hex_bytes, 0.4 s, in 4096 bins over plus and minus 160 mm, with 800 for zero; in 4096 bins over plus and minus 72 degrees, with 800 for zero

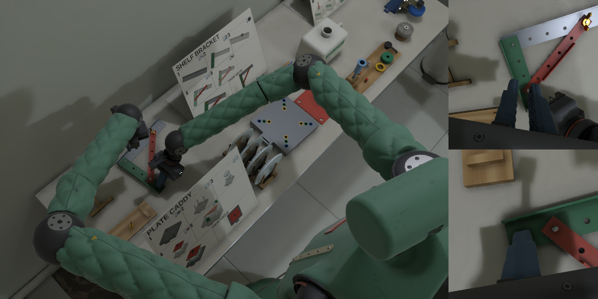R -82 1628 660, -29 88 -37, -79 0 61, 0. L -178 1478 734, -2 100 3, 91 1 41, 14. Base. Camera 1649, 9 89 44, 100 -10 0

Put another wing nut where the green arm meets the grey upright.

80A7FF804800800800FFF3FF5457E57FC7F38A6DE9800800800
